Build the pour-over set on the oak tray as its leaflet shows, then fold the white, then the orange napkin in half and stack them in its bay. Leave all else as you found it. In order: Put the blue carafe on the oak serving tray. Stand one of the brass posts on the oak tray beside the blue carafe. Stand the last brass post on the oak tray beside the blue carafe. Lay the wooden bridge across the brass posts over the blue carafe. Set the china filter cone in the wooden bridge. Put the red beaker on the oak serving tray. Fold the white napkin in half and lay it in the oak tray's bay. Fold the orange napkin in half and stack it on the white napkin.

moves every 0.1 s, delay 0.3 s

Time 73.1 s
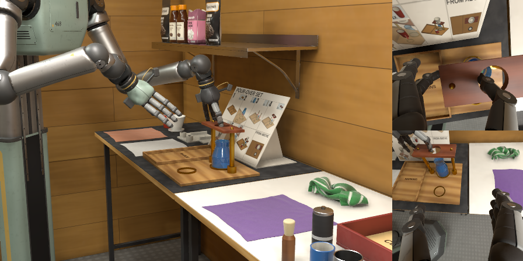C511 R470570657560571536551500414126t500425645i523574647m500574647r477574647e359540611 L520589733529596505520500402066t500545645i523422645m500461646r477423645e427554774

Lt500501500m500500501
Lm500499500
Lt500501500
Lt500501500m500500499
Lt500503501m500498500
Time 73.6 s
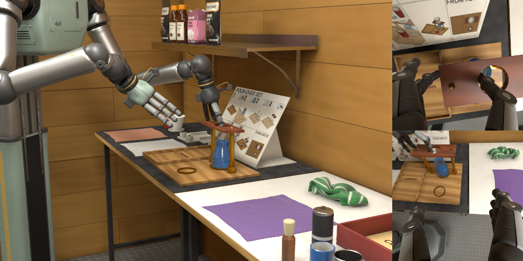C511 R470570657560571536551500414126t500425645i523574647m500574647r477574647e359540611 L520589733529596505520500402068t500546645i523422645m500460647r477423645e427554774

Lt500510501i500492496m500492500r500492496
Lt500517500i500484491m500485500r500486493
Lt500517500i500483491m500482500r500486492
Lt500518499i500484489m500484499r500484490
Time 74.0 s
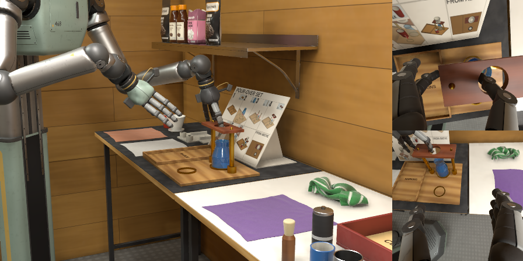C511 R471570657560571536551500414126t500425645i523574647m500574647r477574647e359540611 L520589733529596505520499402072t500548645i523422645m500458647r477423645e426554774

Lt500514500i500489492m500486500r500488491
Li500493494m500490500r500490492
Lt500505500m500494500
Lt500502499i500499499r500498498
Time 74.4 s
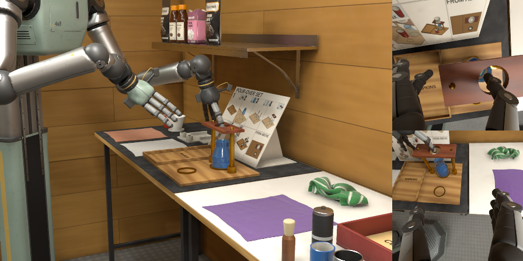C511 R470570657560571536551500414126t500425645i523574647m500574647r477574647e359540611 L520589733529596505520499402107t500565646i523405636m500441647r477408637e426554774

hold
Lt500499499
Li500496496r500497498
Lt500498500
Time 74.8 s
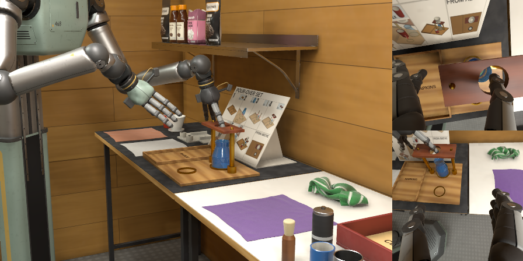C511 R470570657560571536551500414126t500425645i523574647m500574647r477574647e359540611 L520589733529596505520500402126t500574646i523401632m500431647r477402633e426554774

Lt500498500r500496497
Lt500498500r500496496
hold
L499498500t500499500r500497497
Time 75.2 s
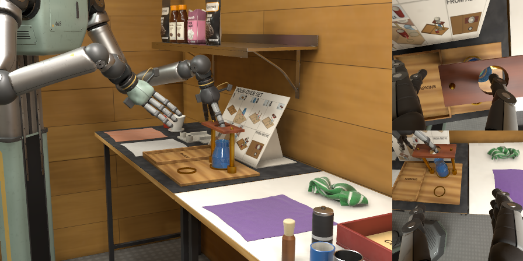C511 R470570657560571536551500414126t500425645i523574647m500574647r477574647e359540611 L520589733529596505520499402124t500573645i523400631m500431647r477401633e426554774

L497489500
L494478501
L489470507501498499500
L486470517502496497500
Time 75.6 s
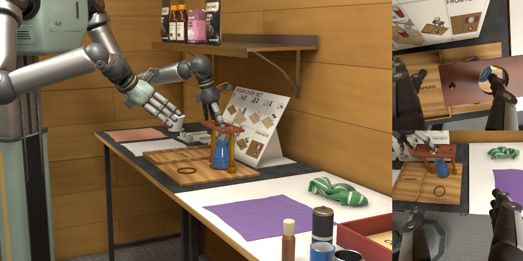C511 R470570657560571536551500414126t500425645i523574647m500574647r477574647e359540611 L520589733529596505520500402122t500571645i523400632m500431647r477401632e426554774

L484485533504493495500e489505521
L484501547505490494500
L485509553505491493500
L486510554504493493500
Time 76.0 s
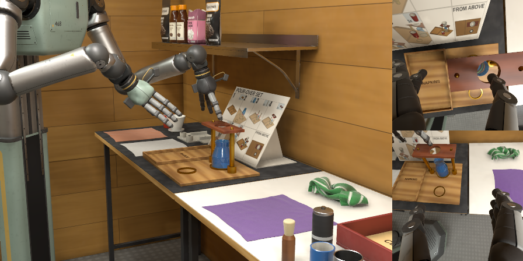C511 R471570657560571536551500414126t500425645i523574647m500574647r477574647e359540611 L516578736531595507522500403122t500571645i523400632m500431647r477400631e425555774

L487510555503495494500
L489509554502497495500
L490509555501499496500
L491508554501500496500
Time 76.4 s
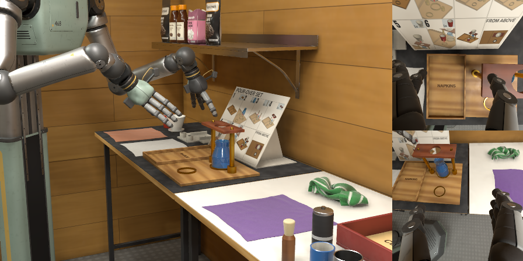C511 R470570657560571536551500414126t500425645i523574647m500574647r477574647e359540611 L510581758538591518535504406122t500571645i523400632m500431647r477400631e415557793

L491508554501500496500
L490508556501500496500r500496497
L489508554502499495500
L488509554502497495500r500498498e473494518
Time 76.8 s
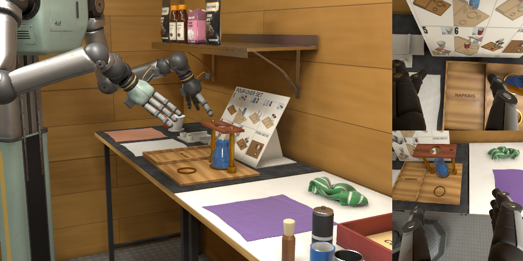C511 R470570657560571536551500414126t500425645i523574647m500574647r477574647e359540611 L506585781544588520537503407122t500571645i523400632m500431647r477400631e401558805

L486509554502496495500
L484509553502495495500
L483509552503494495500
L481510552504492495500e474478536
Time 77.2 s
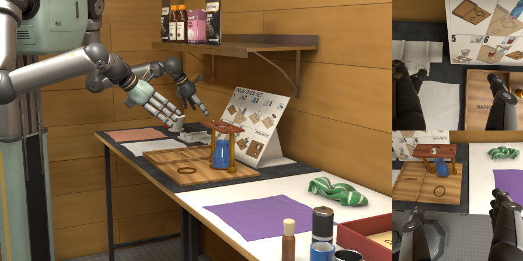C511 R470570657560571536551500414126t500425645i523574647m500574647r477574647e359540611 L502588805549584523539502408122t500571645i523400632m500431647r477397629e386557809

L480509549504491494500e476474538
L478510549505490494500
L476511549505488494500
L476510547505487494500
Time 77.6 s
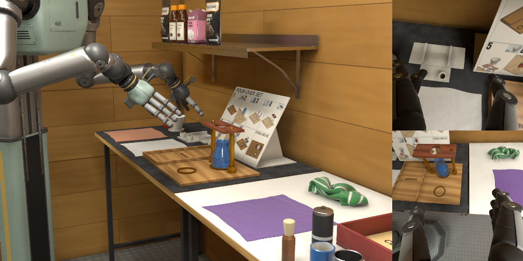C511 R470570657560571536551500414126t500425645i523574647m500574647r477574647e359540611 L495593828553579530547502412122t500571645i523400632m500431647r477397629e374551820

L475511547505486494500e487485513
L474511546506486494500e490488510
L473511546506486494500e492493504
L473511547506486494500e494498500
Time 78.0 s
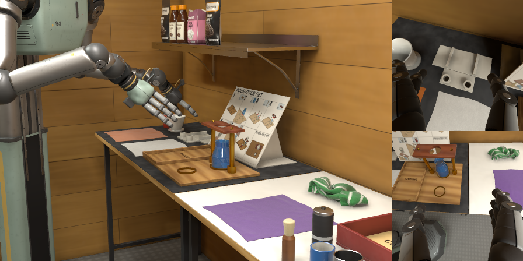C511 R470570657560571536551500414126t500425645i523574647m500574647r477574647e359540611 L486598850553572544562503421122t500571645i523400632m500431647r477397629e365542830

L475511545505486494500e498501498
L477510541505487495500e500503497
L481507533504490496500e502503497
L488505521503493497500e502503497
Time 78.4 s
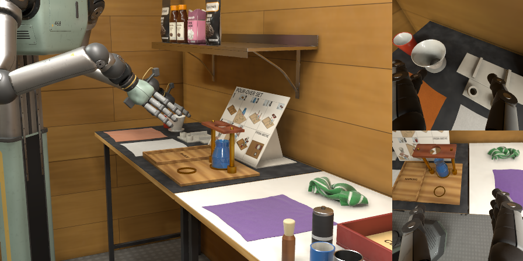C511 R470570657560571536551500414126t500425645i523574647m500574647r477574647e359540611 L473604873547562562578502438122t500571645i523400632m500431647r477397629e360538832

L493502510
hold
L499499500
hold
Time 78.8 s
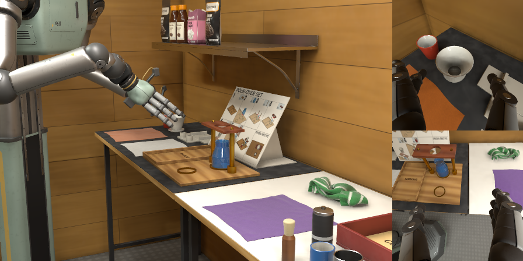C511 R471570657560571536551500414126t500425645i523574647m500574647r477574647e359540611 L467606885542557571586500449122t500571645i523400632m500431647r477397629e361539831

hold
hold
L499499499
L499498498
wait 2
